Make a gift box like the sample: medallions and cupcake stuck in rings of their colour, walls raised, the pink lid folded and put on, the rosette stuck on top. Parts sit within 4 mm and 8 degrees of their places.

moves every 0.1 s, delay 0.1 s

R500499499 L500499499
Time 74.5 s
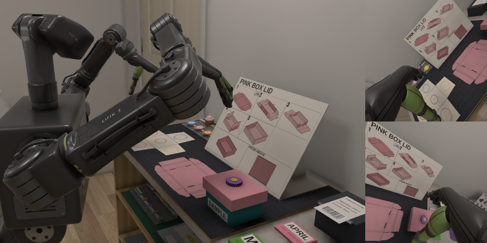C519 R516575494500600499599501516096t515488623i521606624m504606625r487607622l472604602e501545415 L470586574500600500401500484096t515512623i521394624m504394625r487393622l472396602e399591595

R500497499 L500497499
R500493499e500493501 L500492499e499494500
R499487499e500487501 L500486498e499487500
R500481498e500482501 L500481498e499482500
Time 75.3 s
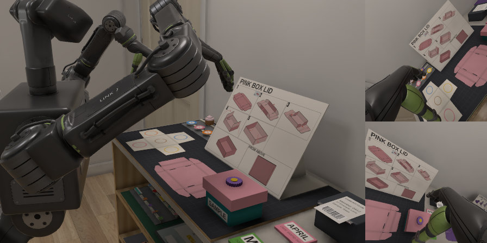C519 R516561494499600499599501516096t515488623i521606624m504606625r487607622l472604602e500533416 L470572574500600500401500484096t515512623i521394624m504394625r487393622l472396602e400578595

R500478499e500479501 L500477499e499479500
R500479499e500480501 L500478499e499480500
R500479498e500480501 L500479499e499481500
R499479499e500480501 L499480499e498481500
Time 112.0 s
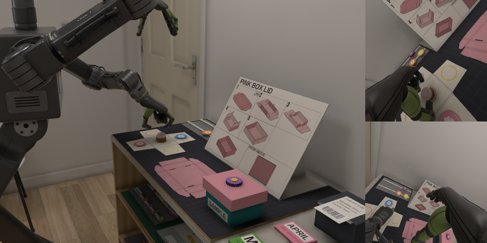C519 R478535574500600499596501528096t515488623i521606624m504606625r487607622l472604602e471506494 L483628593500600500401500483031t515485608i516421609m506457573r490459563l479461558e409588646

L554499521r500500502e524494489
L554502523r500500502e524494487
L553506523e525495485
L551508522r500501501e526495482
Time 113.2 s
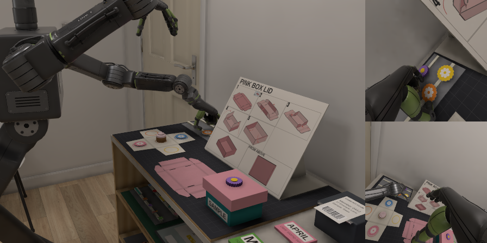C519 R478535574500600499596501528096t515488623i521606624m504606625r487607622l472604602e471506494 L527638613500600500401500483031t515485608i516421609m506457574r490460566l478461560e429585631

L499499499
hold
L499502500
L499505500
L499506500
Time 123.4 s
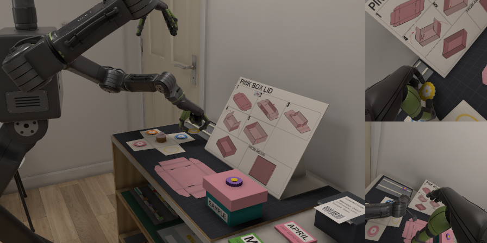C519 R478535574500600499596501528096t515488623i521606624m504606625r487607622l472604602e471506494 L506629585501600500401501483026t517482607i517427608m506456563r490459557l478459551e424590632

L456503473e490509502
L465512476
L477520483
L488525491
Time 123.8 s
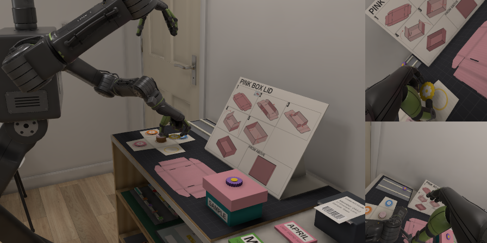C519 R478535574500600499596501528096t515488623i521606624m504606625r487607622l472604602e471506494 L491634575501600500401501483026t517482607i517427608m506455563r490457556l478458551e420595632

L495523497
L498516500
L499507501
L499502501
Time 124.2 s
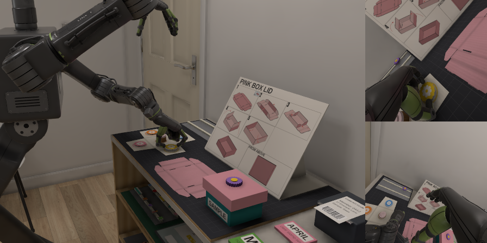C519 R478535574500600499596501528096t515488623i521606624m504606625r487607622l472604602e471506494 L490641575500600500401500483026t517482607i517427608m506455563r490457556l478458551e417598631

hold
hold
hold
L500501501
L501503502
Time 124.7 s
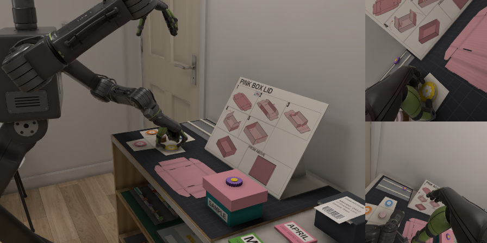C519 R478535574500600499596501528096t515488623i521606624m504606625r487607622l472604602e471506494 L490642576500600500401500483026t517482607i517427608m506455563r490457556l478458551e417598631

L500503501
L500502500
L499502499
L499502499
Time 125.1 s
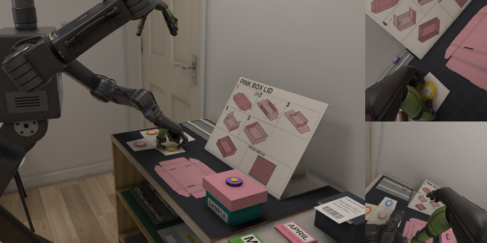C519 R478535574500600499596501528096t515488623i521606624m504606625r487607622l472604602e471506494 L491643576500600500401500483026t517482608i517427608m506455563r490457556l478458551e416599631

L499502499
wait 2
L499501499t499498499i500503499
Lt500499500i500501500
L499500499t499502500i500498500
L499497499t500505502i500496500
L499487499t499505503i499495500
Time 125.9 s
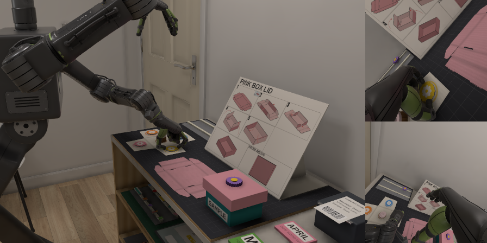C519 R478535574500600499596501528096t515488623i521606624m504606625r487607622l472604602e471506494 L491643576500600500401500483029t516484608i517425608m506455563r490457556l478458551e416599631

L499477499t500502501i499495501m500501503r500501502l500501501e507491504
L499472499m500500506r500503503l501503503e509488504
L499474499m500500506r500501505l500501504
L500483499m500500506r500501503l500501503
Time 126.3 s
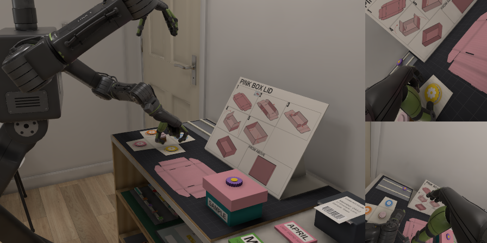C519 R478535574500600499596501528096t515488623i521606624m504606625r487607622l472604602e471506494 L491634576501600500401501483033t516486609i516421609m506456567r490459558l478460553e419595633

L499494499t499499499m500500505r500500502l501501506
Lm500501505r500499504
Lm500500503r500499504
hold
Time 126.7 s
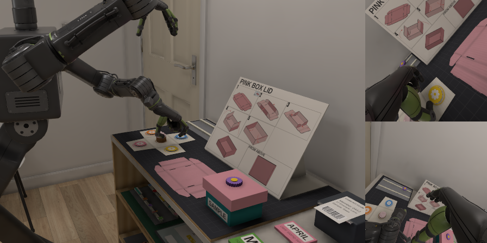C519 R478535574500600499596501528096t515488623i521606624m504606625r487607622l472604602e471506494 L491631576500600500401500483032t515486608i516420609m506457573r490459563l479461559e420594633

Lr500500502
L500499500r500501501
hold
Lr500501501
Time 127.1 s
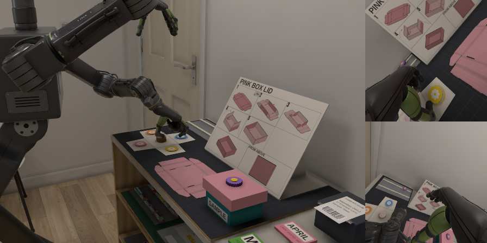C519 R478535574500600499596501528096t515488623i521606624m504606625r487607622l472604602e471506494 L491631576500600500401500483032t515485608i516420609m506456574r490459566l479461559e420594633

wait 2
Lt504498501i500497502m500500501
Lt527485504i500482506m500501515r500501507l500500502
Lt547464497i502463505m498471546r498493532l500500514
Lt550444483i508447491m497419544r494453553l492479540
Lt527434468i508456484m499397515r491408534l483436537
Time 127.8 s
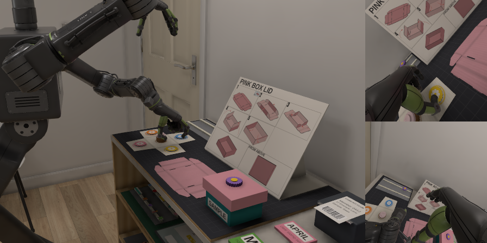C519 R478535574500600499596501528096t515488623i521606624m504606625r487607622l472604602e471506494 L491631576500600500401500483030t551465611i516393616m505447607r490459586l479462568e420594633

Lt496441466i509474484m501421487r491408504l479422514
Lt486463477i505490491r499442483l486440491
Lt489485491i502501501m500492494l496480491
Lt495506506i494522519m499521513r503505503l500496497
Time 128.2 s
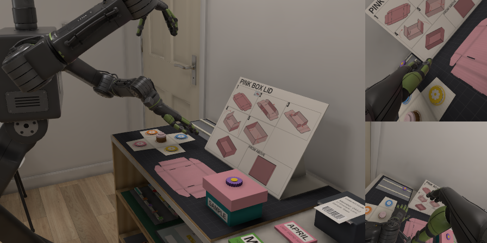C519 R478535574500600499596501528096t515488623i521606624m504606625r487607622l472604602e471506494 L491631576500600500401500483028t562399574i526358598m505353608r481363605l459385593e420594633

Lt493522514i491555530m499569515r503544516l503521511
Lt481536513i492581523m501597482r506587497l510555506
Lt469545502i497572508m503579455r506586461l517573478
Lt471536494m502537454r504553447l514555461
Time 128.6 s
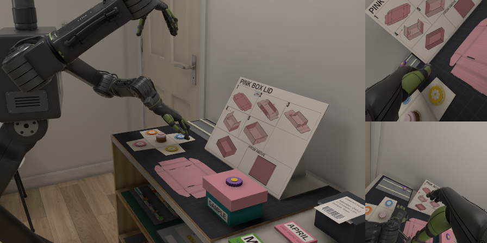C519 R478535574500600499596501528096t515488623i521606624m504606625r487607622l472604602e471506494 L491631576500600500401500483000t547423589i516422629m504438611r487428615l466423604e420594633

Lt481522494i501516497l510522464
Lt492510496i500505499m500501492
Ll501501494
Rm500499500 Lt498502499i500502500r500500499l500500496
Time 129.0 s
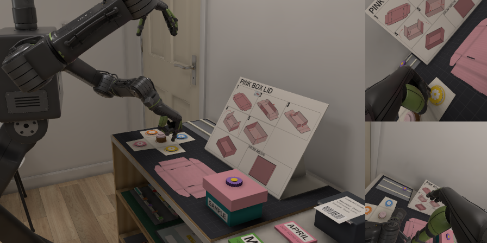C519 R478535574500600499596501528096t515488623i521606624m504606625r487607622l472604602e471506494 L491631576500600500401500483000t524453582i517449625m506456575r490460567l478462564e420594633

Ri498500500m500485500r500492501l500499501 Lt498502499i500503499
Ri496500500m500453485r500462496l502480507 Ll500499498
Ri495500500m501444465r502437471l505448498 Lt499501499
Rm502457453r502445450l507437472
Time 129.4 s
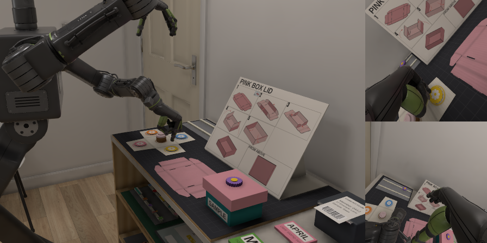C519 R478535574500600499596501528087t515488623i518605624m504574619r487583622l473593607e471506494 L491631576500600500401500483000t522456581i517453624m506457574r490460566l478461560e420594633

Ri498500500m502481463r502472451l505457452 Lt499500500
Rr501494471l503484462 Li500499500
Rl500501482
Rr500501497l500501495
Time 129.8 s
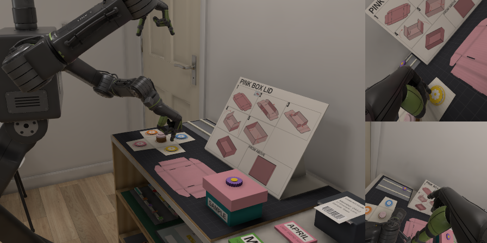C519 R478535574500600499596501528072t515488623i516605624m506544575r490540568l479538564e471506494 L491631576500600500401500483000t521456580i517454624m506457574r490460566l478461560e420594633

Rr500501499l500501497
R498500499501500501500 Li500498501
R495503501501499503500
R493505502502498506500l501500499
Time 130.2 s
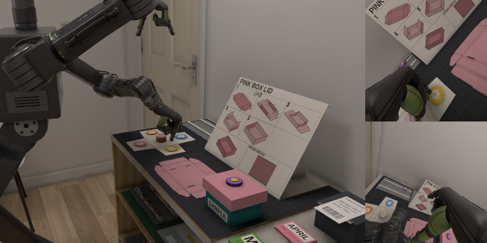C519 R477536574498600500596502528072t515488623i516605624m506543575r490541567l478539560e472506494 L491631576500600500401500483000t521456580i518453624m506457574r490460566l478461560e420594633

R490507503503497509500e504505497
R488508503505497511500e504505495
R484510504506497514500e506509495
R481510505506497517500e507512496
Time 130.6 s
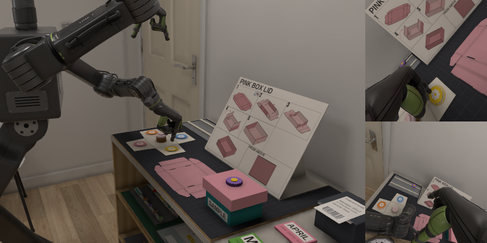C519 R471540576481598505593517533072t515488623i516605624m506543575r490541567l479539560e474509492 L491632576500600500401500483000t521456581i518452625m506457574r490460566l478461560e420594633

R478509506507497519500e508513495
R474507506509497522500e509515493
R471504506510497525500e509517492
R470500505510497527500e509519492
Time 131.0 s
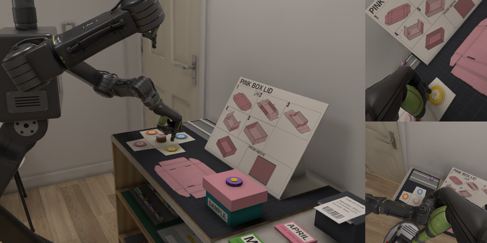C519 R459543580450585515582541540072t515488623i516605624m506543575r490541567l479539560e477515490 L491632576500600500401500483000t521456581i518452625m506457574r490460566l478461560e420594633

R469494504510498530500e509520491 L499499499
R469488504511500532500e510523490
R470482503511501535500e509523489
R474475501511502538500e508524488
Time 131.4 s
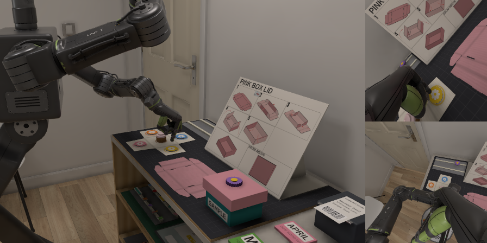C519 R445537582417549525555568549072t515488623i516605624m506543575r490541567l479539560e481524486 L491631576500600500401500483000t521456581i518452625m506457574r490460566l478461560e420594633

R480468499511503540500e508528487
R487462497510504542500e507529487
R497457495509506545500e506531486
R509455493508507547500e504530484
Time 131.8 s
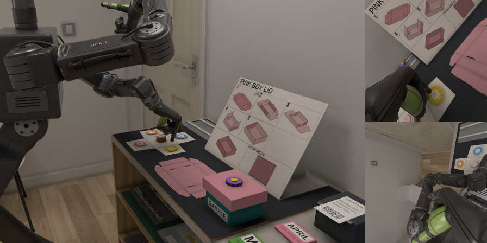C519 R439519582407487535510581557072t515488623i516605624m506543575r490541567l479539560e484536480 L491632576500600500401500483000t521456581i518452625m506457574r490460566l478461560e419594633

R520455492507506547500e503530486
R530457491506506547500e501531488 Le500500500
R539460490505506547500e500529488
R548470489504505547500e499529490
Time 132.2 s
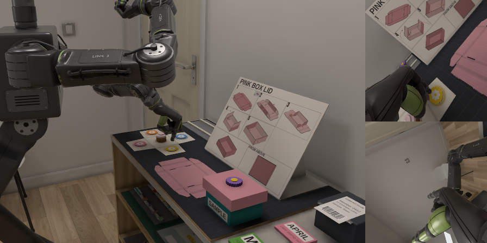C519 R453498579443428539462566564072t515488623i516605624m506543575r490541567l479539560e485548474 L491632576500600500401500483000t521456581i518452625m506457574r490460566l478461560e419595633

R555475488503505547500e498527491
R563487488501506547500e496530488
R567500489499505547500e495529489
R568514489497504547500e494528489
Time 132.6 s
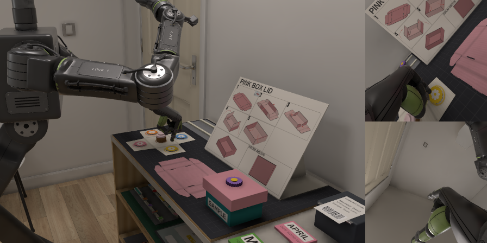C519 R483491575506409542433527569072t515488623i516605624m506543575r490541567l479539560e483559469 L491631576500600500401500483000t521456581i518452625m506457574r490460566l478461560e420594633

R566526490495502547500e493527489
R561537490494501547500e492525489
R554548491494500546500e491524489
R545557492493498545500
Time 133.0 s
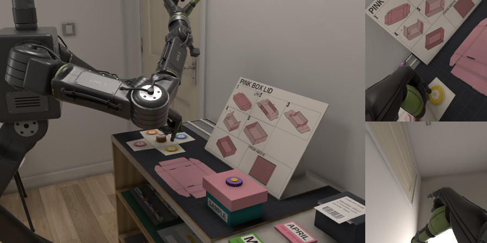C519 R513509571563439549430484570072t515488623i516605624m506543575r490541567l479539560e480570463 L491632576500600500401500483000t521456581i518452625m506457574r490460566l478461560e420594633

R534561493492495544500
R523564493492493543500
R511565493492492541500e488520488
R500565494492490540500e487521490
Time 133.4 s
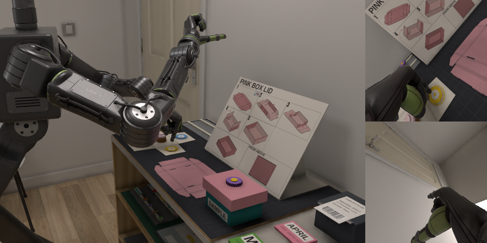C519 R525539569579495561445452568072t515488623i516605624m506543575r490541567l479539560e475579457 L491632576500600500401500483000t521456581i518452625m506457574r490460566l478461560e419594633

R491568495489488539500e488517489
R486570494484489534500e490511490
R485569492479490526500e493506492
R486563488476491520500e497501494
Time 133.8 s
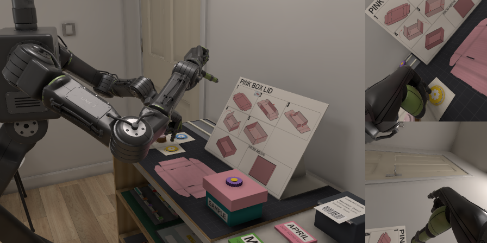C519 R519572566559546567460445573072t515488623i516605624m506543575r490541567l479539560e470585453 L491631576500600500401500483000t521456581i518452625m506457574r490460566l478461560e419594633

R485558484476492518500e498500495
R483553480477493517500e498499495
R481548478479493516500e498499496
R480542476480493515500e499500497
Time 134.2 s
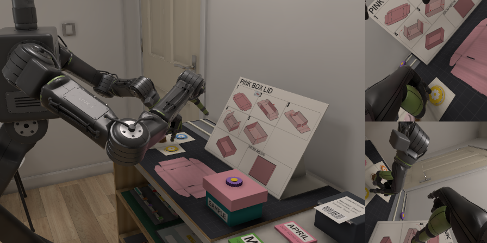C519 R510599556533581549462464585072t515488623i516605624m506543575r490541567l479539560e469585450 L491632576500600500401500483000t521456581i518452625m506457574r490460566l478461560e419594633

R481536475482493514500e499500497
R481530475483494513500e499499497
R482525475485494512500e499499498
R483521476486495511500e499500498
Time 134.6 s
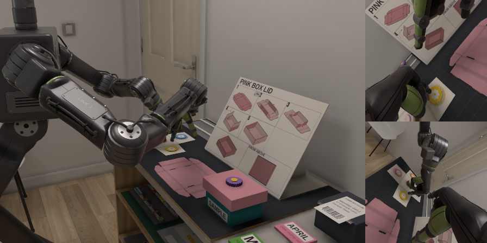C519 R503612545515594531460477589072t515488623i516605624m506543575r490541567l479539560e468585448 L491631576500600500401500483000t521456581i518452625m506457574r490460566l478461560e420594633

R484518478488495510500
R486514481490496508500
R488510483491496507500
R490508486492497506500
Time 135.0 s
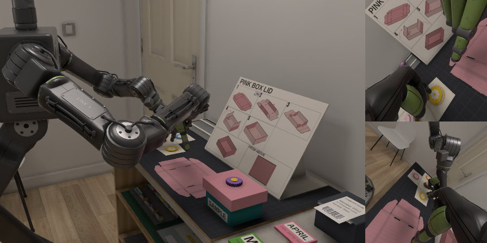C519 R496619536501599516456486589072t515488623i516605624m506543575r490541567l479539560e468584447 L491632576500600500401500483000t521456581i518452625m506457574r490460566l478461560e420594633

R492505489494498505500e500501501
R494503492496498503500e499503501
R496502495498499502500
R497500498
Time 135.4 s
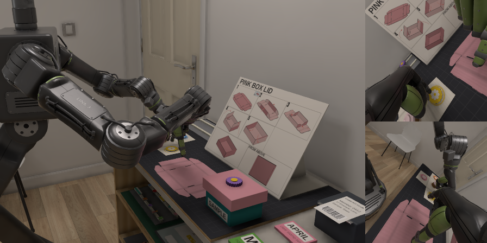C519 R494621532495599510455489588072t515488623i516605624m506543575r490541567l479539560e468585446 L491632576500600500401500483000t521456581i518452625m506457574r490460566l478461560e420594633

hold
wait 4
R498498501
hold
hold
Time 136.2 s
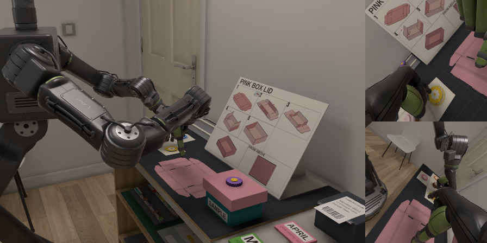C519 R493621532495599510455489588072t515488623i516605624m506543575r490541567l479539560e467585446 L491632576500600500401500483000t521456581i518452625m506457574r490460566l478461560e420594633

R499499501t500501500i500499500 L499499501
R501501508t500512501i499489501 L498498507498504498500
R502505517t500511501 L495496515495510496500
R504509531499500500500t500513500i500485496 L492495528491518494500
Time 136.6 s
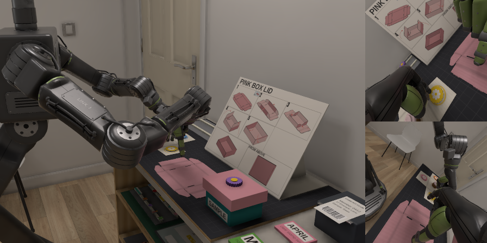C519 R494622535495599510455489588058t515497624i515596625m506543575r490541567l479539560e469586450 L490631579503600497401503490000t521456581i518452625m506457574r490460566l478461560e415593637

R506512542t500511494i500486489 L490494536489525493500
R506512543t500513487i501485483 L490493536489525492500
R506511536t501512484i501489487 L491493531489522492500
R505510532t501510487i502490493 L492493527490520493500
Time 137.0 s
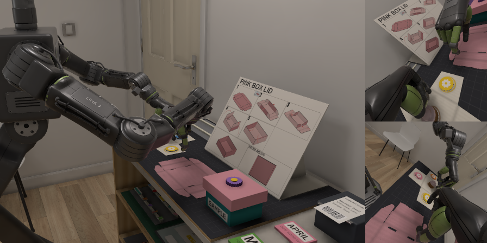C519 R497627552495599509455490589033t516512613i516578609m506543575r490541567l479539560e473588466 L486629593510597480404515524000t521456581i518452625m506457574r490460566l478461560e397583654

R504510528t501513493i501490498 L494493526491518494500
R504509525i501495500 L495494524492516494500e485487509
R504508523t500504499i500496500 L495495523493515495500e488502502
R504508523i500498500 L495495522493516495500e491513496
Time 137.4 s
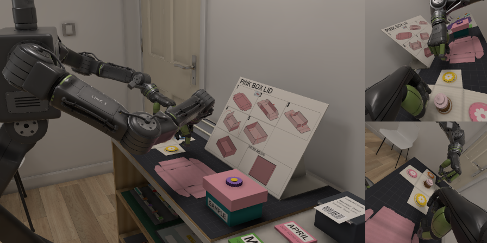C519 R499632564495599509455490589018t517524606i517570608m506543575r490541567l479539560e474589478 L484627604511593466414526544000t521456581i518452625m506457574r490460566l478461560e389577658

R503512521t500499500 L494497524491520493500e497519492
R503517518t500502500 L493501526489524492500e506521489
R502517512t501500500 L494511519490521492500
R500512504t501503499i501496498m500500498r500500498l500500499 L497522506493514494500
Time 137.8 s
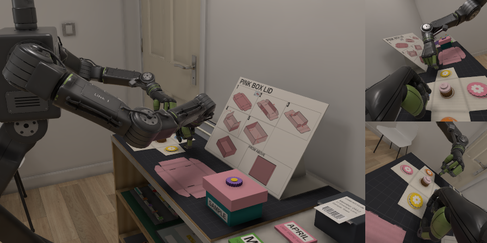C519 R500639573495599509455490589017t517524606i517568608m506543575r490541567l479539560e473589488 L482628614508586450434542562000t521456581i518452625m506457574r490460566l478461560e390585654

R499506499t501500500i500499500m500500499r500500499l500499500 L498525497497508497500
Rt500503499i500497499m500500499r500500499l500500499 L499521494
Rt500500501i500502501m500500501r500500501l500500501 L499512495
Rt500501501
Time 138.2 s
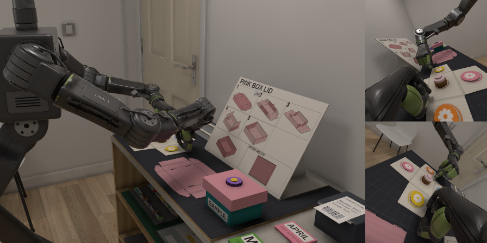C519 R500641573495599509455490589014t517526606i518566607m506543573r490540566l479539559e472590488 L481637613507585447440546565000t521456581i518452625m506457574r490460566l478461560e394591650

L500500499
L500499499500501500500
hold
hold
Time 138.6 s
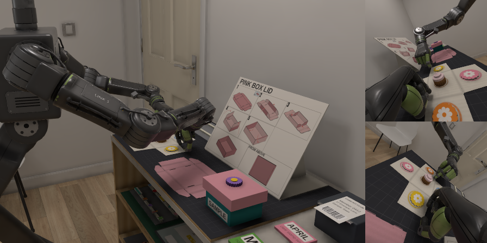C519 R500641573495599509455490589014t517526607i518567608m506543574r490540566l479539560e472590488 L481638612506584447440546566000t521456581i518452625m506457574r490460566l478461560e394591649

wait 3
R500499498
hold
hold
R499498498
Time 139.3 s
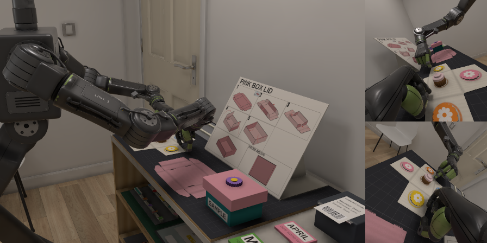C519 R500641573495599509455490589014t517526607i518567608m506543574r490540566l479539560e472590488 L481638613506585447440546566000t521456581i518452625m506457574r490460566l478461560e394591649

hold
L499500499
L499504500
R499501499 L500508500
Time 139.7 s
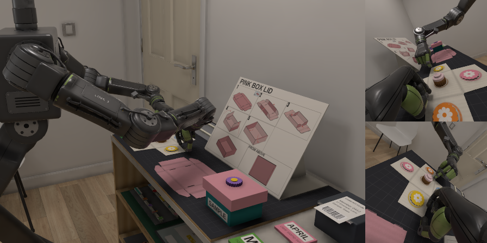C519 R500640572495599509455490589014t517526607i518567608m506543574r490540566l479539560e473590488 L481638613506585447440546566000t521456581i518452625m506457574r490460566l478461560e395591649

R499505499 L500508499
R499509499 L499507499
R499509499 L499507499
R500506499 L499508499501499500500i499500500
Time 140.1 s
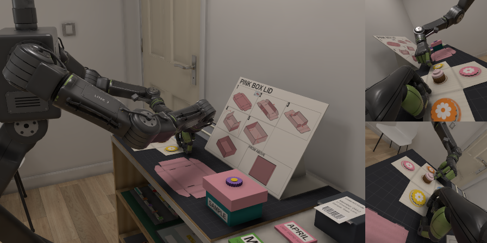C519 R500643572495599509455490589014t517526607i518567608m506543574r490540566l479539560e472591489 L482641613507584446440546565000t521456581i518452625m506457574r490460566l478461560e395593648

R499502502
R498501504
R497501506
R497500506
